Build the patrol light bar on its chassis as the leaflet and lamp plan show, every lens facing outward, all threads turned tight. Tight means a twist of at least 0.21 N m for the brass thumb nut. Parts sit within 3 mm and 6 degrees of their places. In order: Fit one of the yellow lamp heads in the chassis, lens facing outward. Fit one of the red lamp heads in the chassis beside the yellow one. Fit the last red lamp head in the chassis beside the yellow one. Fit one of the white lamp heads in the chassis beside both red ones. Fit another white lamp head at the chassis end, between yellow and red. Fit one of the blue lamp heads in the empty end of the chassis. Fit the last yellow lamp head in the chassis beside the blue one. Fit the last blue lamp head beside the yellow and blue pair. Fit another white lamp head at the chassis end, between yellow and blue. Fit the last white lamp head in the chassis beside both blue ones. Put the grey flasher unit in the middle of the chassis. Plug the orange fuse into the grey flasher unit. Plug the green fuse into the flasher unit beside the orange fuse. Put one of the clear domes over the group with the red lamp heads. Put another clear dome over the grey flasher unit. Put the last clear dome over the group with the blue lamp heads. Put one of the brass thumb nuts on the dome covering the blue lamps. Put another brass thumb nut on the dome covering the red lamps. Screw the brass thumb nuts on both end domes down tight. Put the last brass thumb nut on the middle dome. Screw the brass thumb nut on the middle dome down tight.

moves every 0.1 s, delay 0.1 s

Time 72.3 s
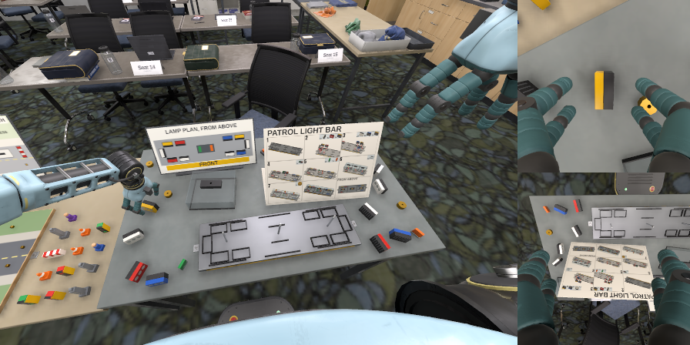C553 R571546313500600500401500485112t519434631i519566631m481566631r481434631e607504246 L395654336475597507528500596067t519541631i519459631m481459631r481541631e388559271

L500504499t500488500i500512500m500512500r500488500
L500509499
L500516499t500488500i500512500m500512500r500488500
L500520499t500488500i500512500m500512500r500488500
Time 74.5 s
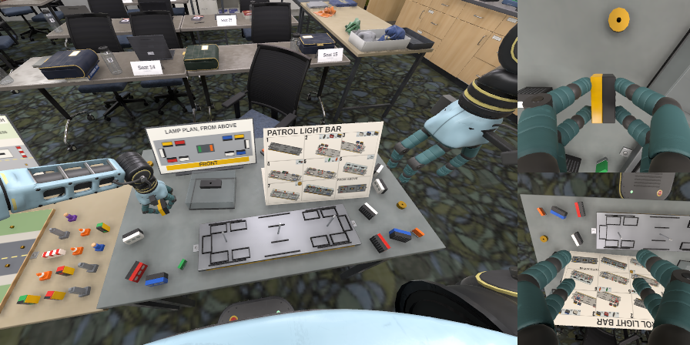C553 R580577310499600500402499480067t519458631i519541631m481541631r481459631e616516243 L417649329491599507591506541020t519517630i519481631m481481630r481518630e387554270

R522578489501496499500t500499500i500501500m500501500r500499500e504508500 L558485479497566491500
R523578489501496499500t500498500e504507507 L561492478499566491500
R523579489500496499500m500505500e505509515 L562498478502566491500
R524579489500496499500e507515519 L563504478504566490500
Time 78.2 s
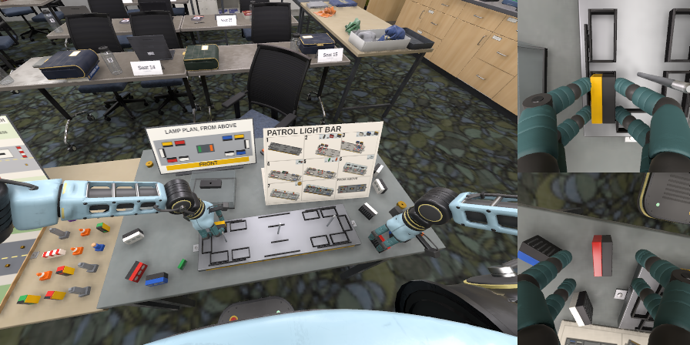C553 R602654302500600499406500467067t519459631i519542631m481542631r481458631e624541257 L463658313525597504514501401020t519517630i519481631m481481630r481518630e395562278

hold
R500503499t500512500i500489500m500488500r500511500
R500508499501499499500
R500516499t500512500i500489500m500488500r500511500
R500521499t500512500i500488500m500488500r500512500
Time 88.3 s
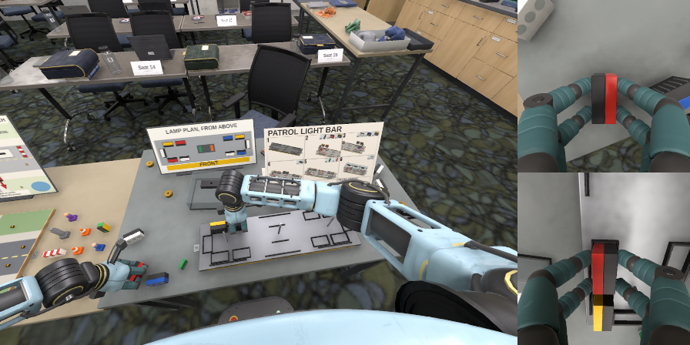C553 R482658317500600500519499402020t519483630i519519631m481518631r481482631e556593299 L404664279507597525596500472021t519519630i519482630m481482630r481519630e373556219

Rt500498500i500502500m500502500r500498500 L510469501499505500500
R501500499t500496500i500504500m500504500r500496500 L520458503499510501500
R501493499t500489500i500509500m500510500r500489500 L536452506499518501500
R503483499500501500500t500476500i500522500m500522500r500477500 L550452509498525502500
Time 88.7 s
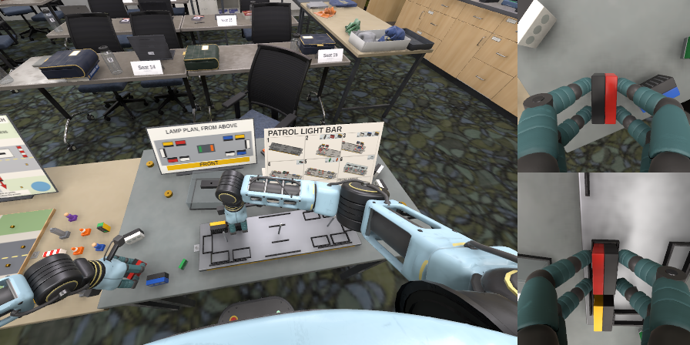C553 R482658317500600499519499402025t519481631i519522631m481521631r481480631e556593299 L407656279508597524595500468021t519519630i519482630m481482630r481518630e374554214

R510470500500503500500t500481500i500518500m500518500r500481500 L563456511498532502500
R520461502500505500500 L570462512498536501500
R536458505500510500500i500504500 L573475512499538500500
R553460506500514500500i500501500 L575489512499538500500
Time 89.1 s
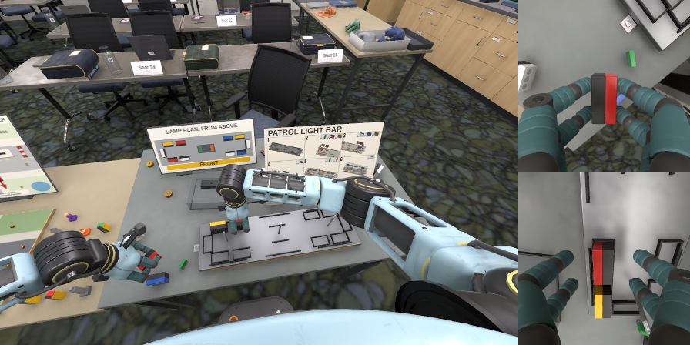C553 R484650317500600500516500401065t519460631i519541632m481540631r481460632e559591300 L425641283513597519580501439021t519519630i519482630m481482630r481518630e373555220

R568466508500518500500 L575508512500538499500
R577471508500521499500 L575522512501537498500
R582474509499523499500 L569532510501534497500
R583475509499523499500 L561534509502530497500
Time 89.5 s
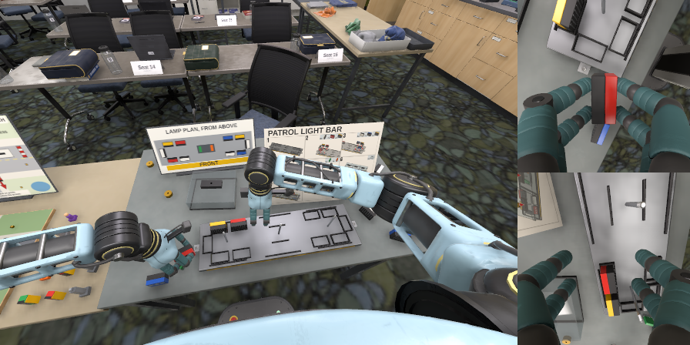C553 R503638319499600500498500400066t519459631i519542632m481541631r481458631e578588299 L449641287520598510546500411021t519519630i519482630m481482630r481518630e376561247

R584476509499523499500 L545530506502523497500
R584480508499523499500 L531523503502516498500
R583489508500523499500 L516514501
R582499508500523499500
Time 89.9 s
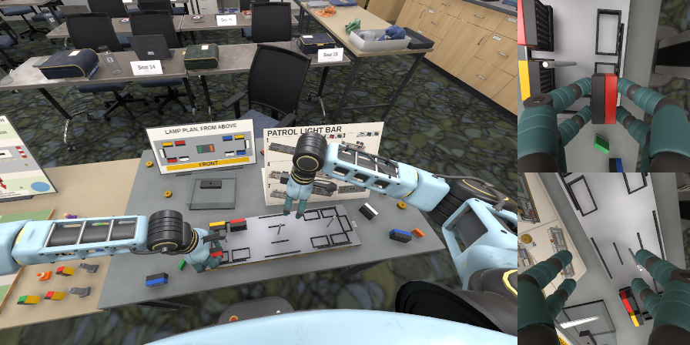C553 R530631323499600500472500404066t519459631i519542632m481541631r481458631e600580289 L465652289524597505519500402021t519519630i519482630m481482630r481518630e385569264

R581511508500523499500
R580521509499523499500 L500500499
R580527509500523499500 L500500499500500499500
R580530509500523499500
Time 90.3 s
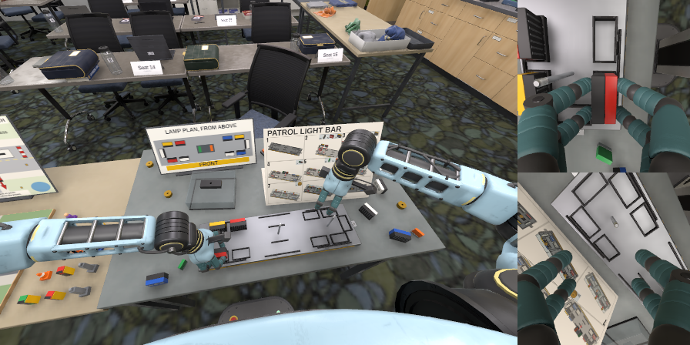C553 R557633326499600500448499415066t519459631i519542632m481541631r481458631e615570276 L467653290525597505516501401021t519519630i519482630m481482630r481518630e387570265

R580531509501522499500
R578531508501522499500
R573532508501520499500
R564531507501518499500
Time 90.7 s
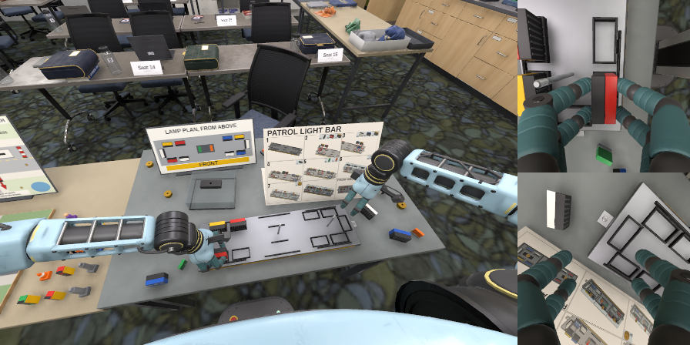C553 R583644329499600500428499431066t519459631i519542632m481541631r481458631e621563267 L467653290526597505516501401021t519519630i519482630m481482630r481518630e386570265

R549527505501514499500
R533521502500510499500
R517512500
hold
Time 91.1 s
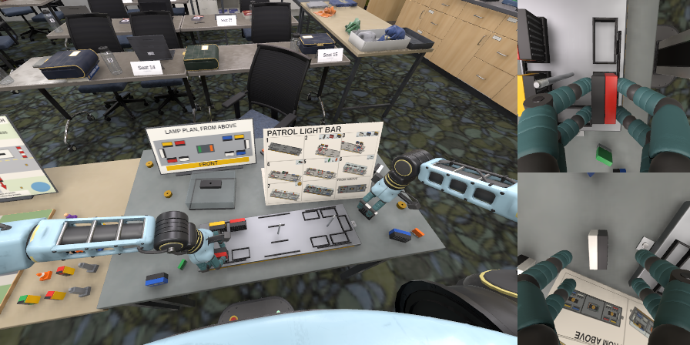C553 R602653332499600500417499445066t519459631i519542632m481541631r481458631e621563266 L467653290526597505516501401021t519519630i519482630m481482630r481518630e386570265

R501501499
R499500499501500499500
hold
R499499499
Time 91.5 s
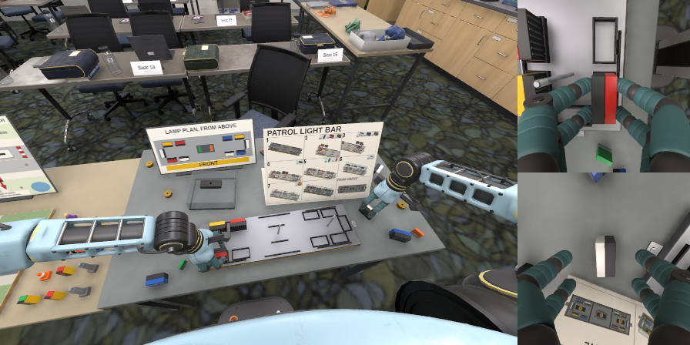C553 R604655332500600500416500447066t519459631i519542632m481541631r481458631e621564266 L467653290526597505516501401021t519519630i519482630m481482630r481518630e386570265

hold
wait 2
R497498499 L498500499
hold
hold
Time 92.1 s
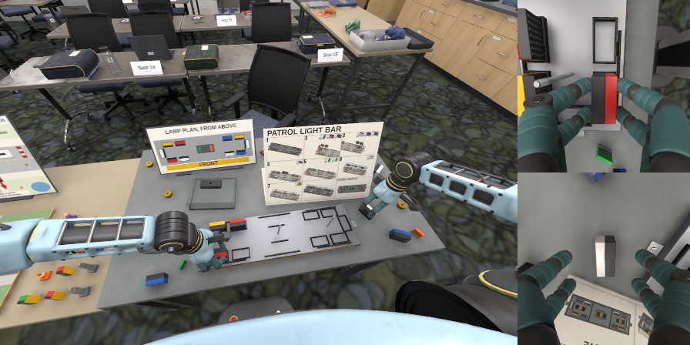C553 R603655332500600500416500447066t519459631i519542632m481541631r481458631e621564266 L467653290526597505516501401021t519519630i519482630m481482630r481518630e386570265

hold
hold
L499501498
L498503498
L498505499
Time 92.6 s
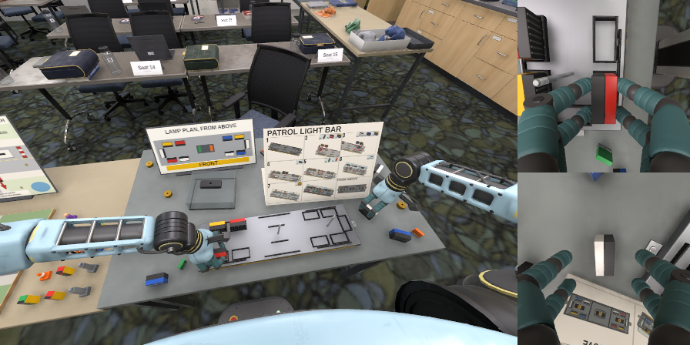C553 R603654332500600500416500446066t519459631i519542632m481541631r481458631e621564266 L467654290526597505516501401021t519519630i519482630m481482630r481518630e386570265

L498507499
L499509499
L499510499
L499508499
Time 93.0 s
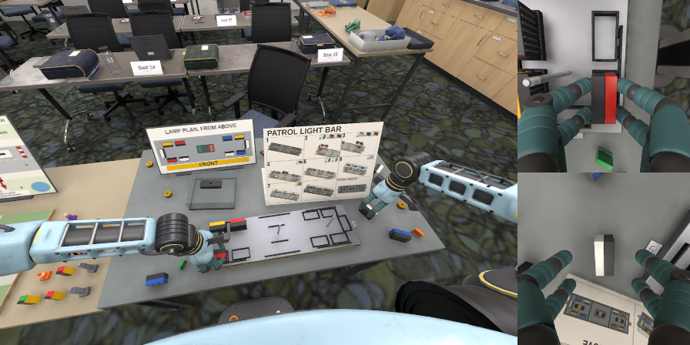C553 R603654332500600500416500446066t519459631i519542632m481541631r481458631e621564266 L466656290526597505516501401021t519519630i519482630m481482630r481518630e386571265

L499506499
L500504499
hold
hold
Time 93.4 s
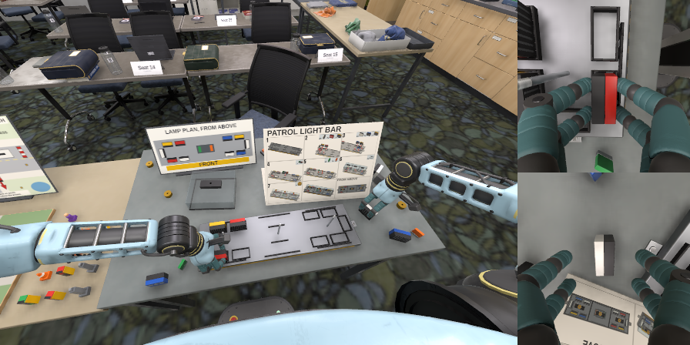C553 R603654332500600500416500446066t519459631i519542632m481541631r481458631e621564266 L467658290526597505516501401021t519519630i519482630m481482630r481518630e387572265

L499500499
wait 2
R499503498t500512500i500489500m500488500r500511500
R499508498
R499516498500499500500t500512500i500489500m500488500r500511500
R499521498t500512500i500488499m500488500r500512500
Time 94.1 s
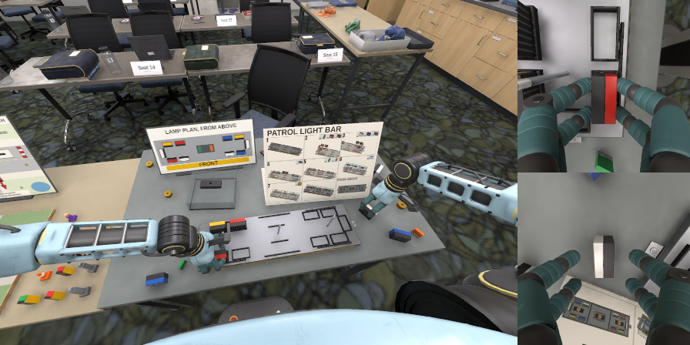C553 R603656332500600500416500446048t519469631i519533632m481532631r481467631e621564266 L466659290526597505516501401021t519519630i519482630m481482630r481518630e387572265

R499520498t500512500i500487499m500488500r500513500
R499516498t500511500i500487500m500487500r500513500
R499509498t500505500i500495500m500494500r500506500
Rt500501500i500499500m500495500r500506500
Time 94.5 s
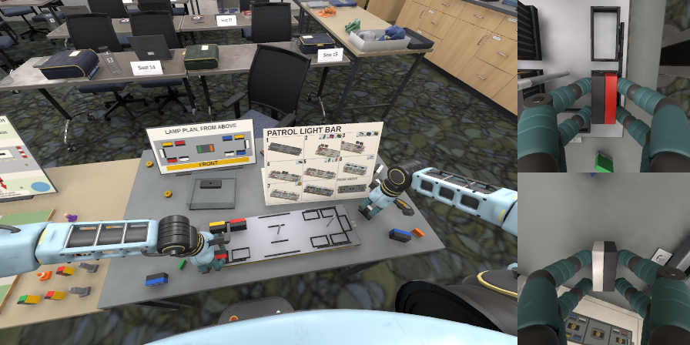C553 R603663331500600500416500446023t519482631i519521632m481519632r481480632e619568267 L466659290526597505516501401021t519519630i519482630m481482630r481518630e387572265

R500502499t500505498i500493497m500493497r500508497
Rt500510496i500485494m500486494r500515494
R500501499t500514494i500479491m500480491r500521491
Rt500513495i500479492r500520492
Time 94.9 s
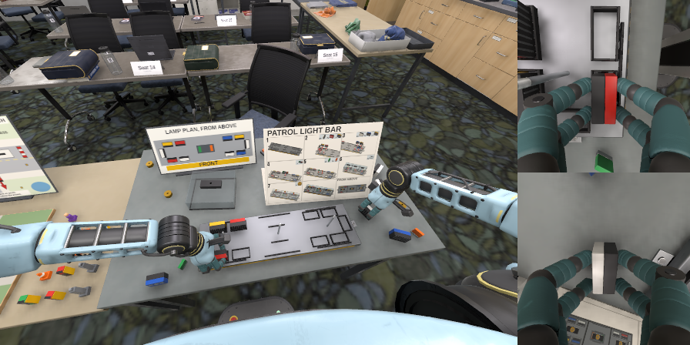C553 R603663331500600500416500446020t519483630i519520631m481518631r481482631e619568268 L467659290526597505516501401021t519519630i519482630m481482630r481518630e387572265

Rr500519492
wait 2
R498493498500501500500 Lt500495498i500508497m500508497r500491497
R494484497500503500500 Lt500499500i500499500m500499500r500499500
R484471494500507500500 Lt500502500i500498500m500498500r500502500
R472460490500513500500 L499499499t500504500i500496500m500496500r500504500
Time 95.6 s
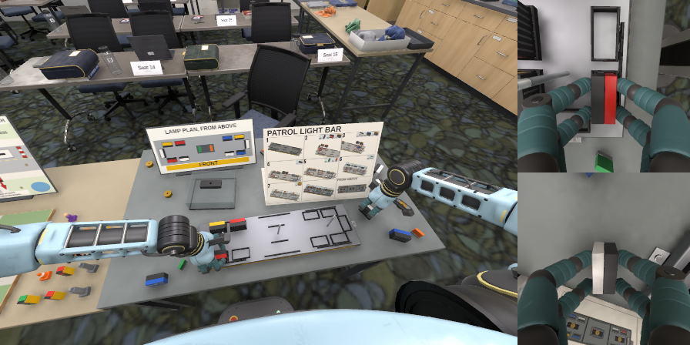C553 R602661331500600500415500447020t519483630i519520631m481518631r481482631e619567267 L466658290526597505516501401023t519519630i519480631m481480630r481519630e387572265

R458454486500520500500 L499493499499495500500t500507500i500493500m500494500r500507500
R446452481499525500500 L499486499497488500500t500507500i500493500m500494500r500507500
R437452478499529500500 L495475500493475501500t500504501
R433453476499531500500 L488467502490462501500e490487492
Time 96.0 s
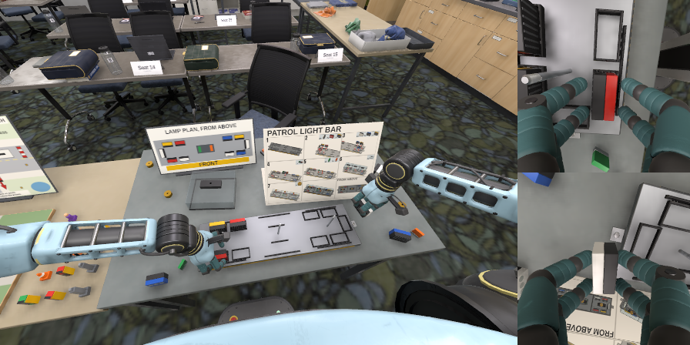C553 R588646326500600500405501468020t519483630i519520631m481518631r481482631e622561265 L466656290525597505524499403037t519527630i519474631m481474631r481526631e386572265

R431454476500533500500 L475467505487449502500
R430455476500533501500e492511517 L462472507486441502500
R430456476500533501500 L450482510485437502500
R430458476499533501500 L441490512486435502500m500499501
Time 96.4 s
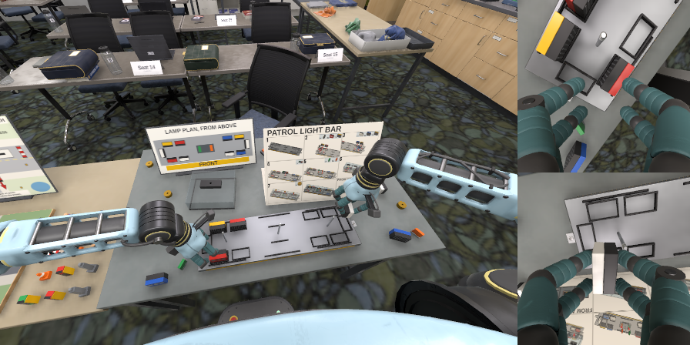C553 R565631319501600501400501504020t519483630i519520631m481518631r481482631e621562267 L458645292521598504572487432039t519527631i519472631m481473631r481528631e382567260

R430468475499533500500 L436496514487434502500
R429480475499534500500 L435498514488434503500
R427496475500535500500 L437500513489434503500
R426510475500535501500 L440502512490434504500
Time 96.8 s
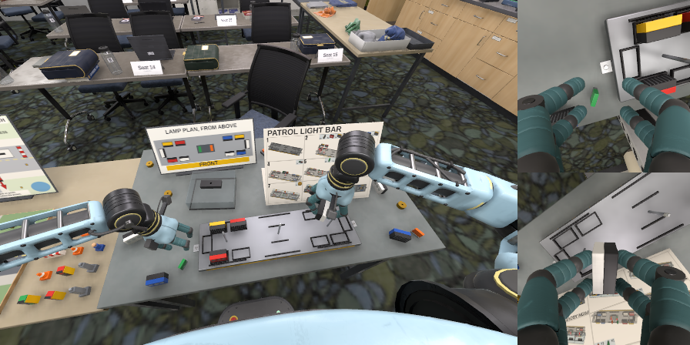C553 R543622312501600500409501542020t519483630i519520631m481518631r481482631e613571278 L437644297516599503599484503039t519527631i519472631m481472631r481528631e376563248

R426521474500535501500e440543534 L443504512491433504500
R425527474500535501500e437535530 L446506511491433504500e497494490
R425529473501535501500e434529526 L449508510492433504500
R426531474501535501500e433524521 L450509511493433505500
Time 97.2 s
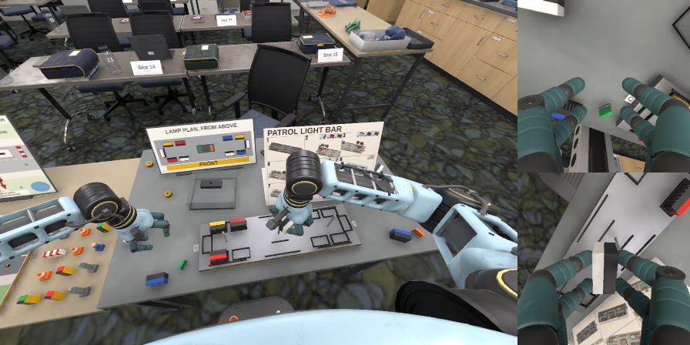C553 R518629303501600500433501574020t519483630i519520631m481518631r481482631e594586290 L418645301511599502568491572039t519527631i519472631m481472631r481528631e374561241

R428533474501534501500e433525511 L450509511495433505500
R433535476501533501500e436526501 L451510511496434505500
R444538479501528501500 L454513509497438505500
R457539483500521502500 L459515508498444505500
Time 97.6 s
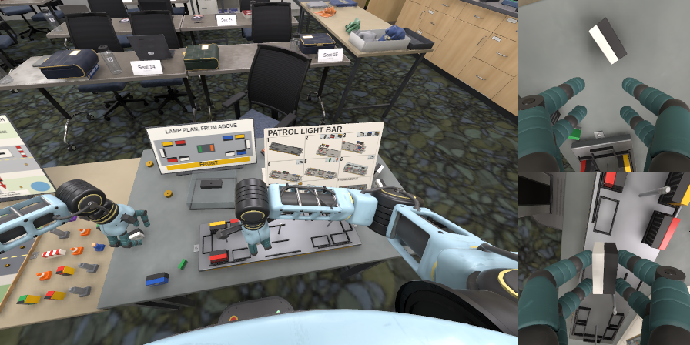C553 R494640296502600500466501594020t519483630i519520631m481518631r481482631e572595295 L402649305505600501499499600039t519527631i519472631m481472631r481528631e374560240

R474535489500513502500 L469514506499456504500
R488528495 L479511505499469503500
R497518498 L489506503500482502500
hold
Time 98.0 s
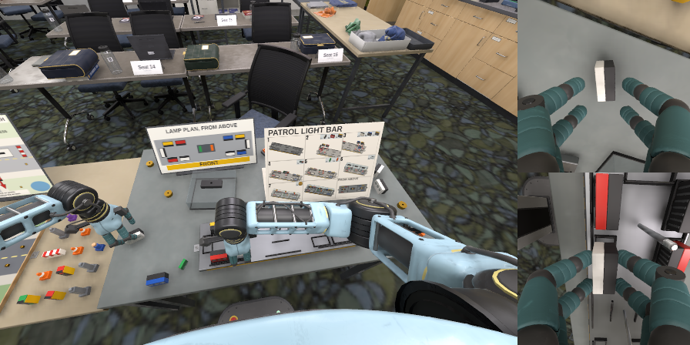C553 R485651292501600500481500598020t519483630i519520631m481518631r481482631e562601292 L391654307501600500452501588039t519527631i519472631m481472631r481528631e375562241

hold
R501501499
hold
hold
hold
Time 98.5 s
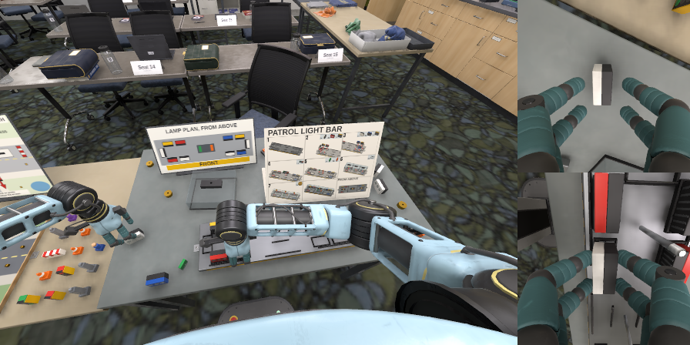C553 R485652292500600500481500598020t519483630i519520631m481518631r481482631e561601291 L390654307500600500448500585039t519527631i519472631m481472631r481528631e375562241

hold
R503500499 L503499499
hold
R503500500 L503499499
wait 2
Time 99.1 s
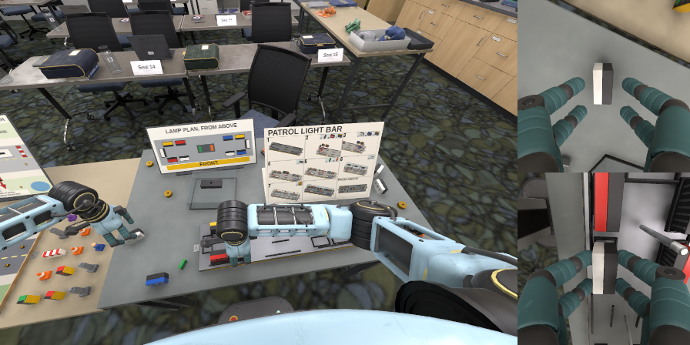C553 R485652292500600500481500598020t519483630i519520631m481518631r481482631e562601291 L391654307500600500448500585039t519527631i519472631m481472631r481528631e375562242

hold
R502501499501501500500
R502503499
R502506499
R502508500
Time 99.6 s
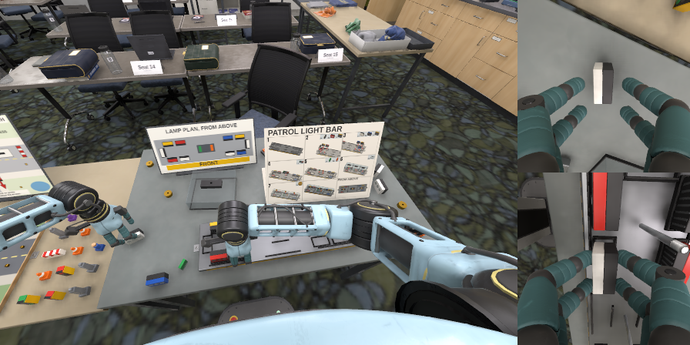C553 R486653293500600500481500598020t519483630i519520631m481518631r481482631e562601291 L391654307500600500448500585039t519527631i519472631m481472631r481528631e375562242

R502509500
R502510499
R501509499
R501507499
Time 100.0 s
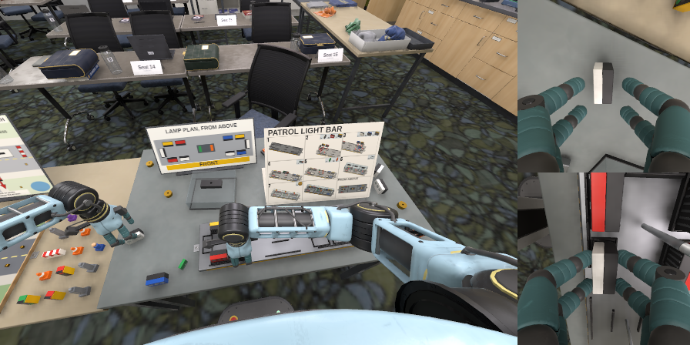C553 R486656293500600501481499598020t519483630i519520631m481518631r481482631e563602290 L391654307500600500448500585039t519527631i519472631m481472631r481528631e375562242

R501504499
hold
hold
L501503500
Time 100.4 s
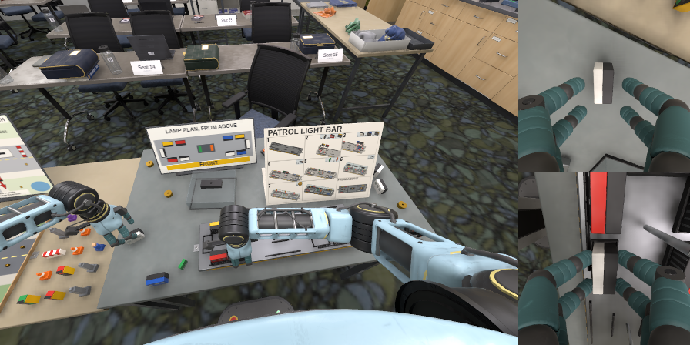C553 R486658293500600501481499598020t519483630i519520631m481518631r481482631e562602290 L391654307500600500448500585039t519527631i519472631m481472631r481528631e375562242

L501508499500501500500
L501516499
Rt500511496 L501521499
L501521499
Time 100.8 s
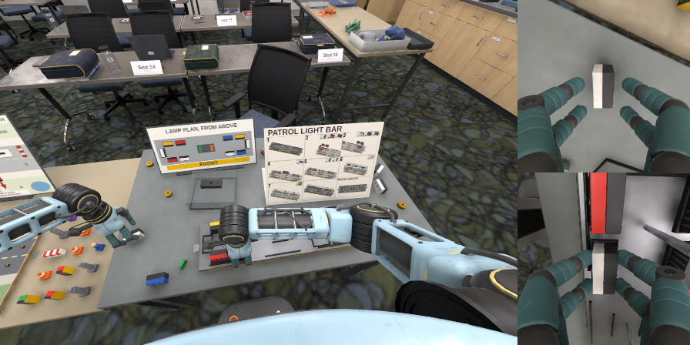C553 R486658293500600501481499598020t519483630i519520631m481518631r481482631e562602290 L391657308500600500449500586039t519527631i519472631m481472631r481528631e375563243

L501516499
L502509499
L501504499
L501501499
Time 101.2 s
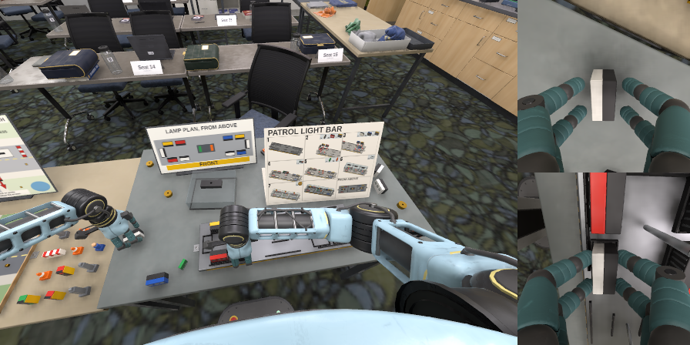C553 R486658293500600501481499598020t519483630i519520631m481518631r481482631e562602290 L391663307500600500449500586039t519527631i519472631m481472631r481528631e376566245

hold
hold
Lt500494500i500505501m500507500r500495501
Lt500488500i500511501m500513500r500489501
Li500511500r500489500
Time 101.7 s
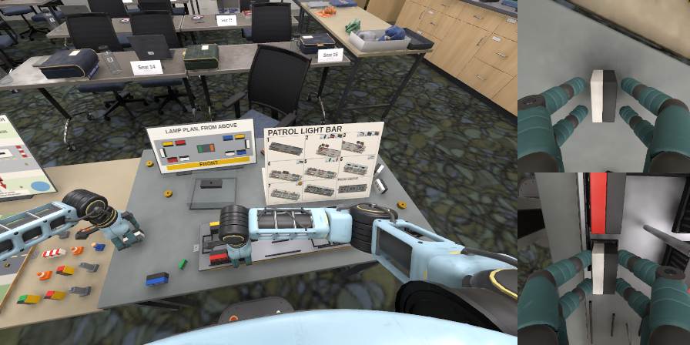C553 R486658293500600501482499598020t519483630i519520631m481518631r481482631e562602290 L391663307500600500449500586034t519524631i519474631m481475632r481526631e376566245

Lt500497499i500504499m500505499r500496499
Lt500495497i500510496m500510496r500491496
Lt500490496i500517494m500517493r500484494
Lt500487496i500519493m500519492r500481493
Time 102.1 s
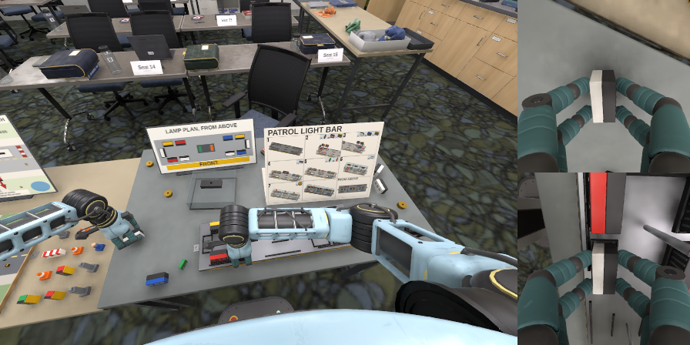C553 R486658293500600501482499598020t519483630i519520631m481518631r481482631e562602290 L391663307500600500449500586022t519518630i519480631m481482631r481520631e376566245

Lt500488496
hold
hold
R501499499
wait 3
R501500499t500507498i500487496m500488496r500512496 L507493498500505500500
Rt500501500i500498500m500498500r500502500 L514486498500511500500
